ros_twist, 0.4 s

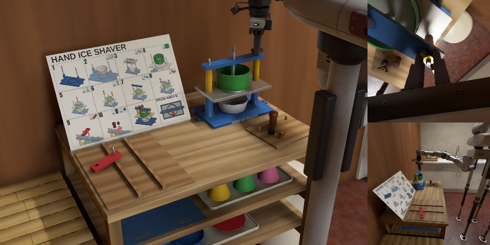R 822 -157 209, -1 0 -100, 75 -66 -1, 16. Camera -430 697 740, 80 -36 -47, -43 -90 -2

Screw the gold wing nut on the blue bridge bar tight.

twist: {linear: {x: 0.000, y: 0.000, z: 0.000}, angular: {x: 0.00, y: 0.00, z: 0.00}}
gripper: {position: 0.035}
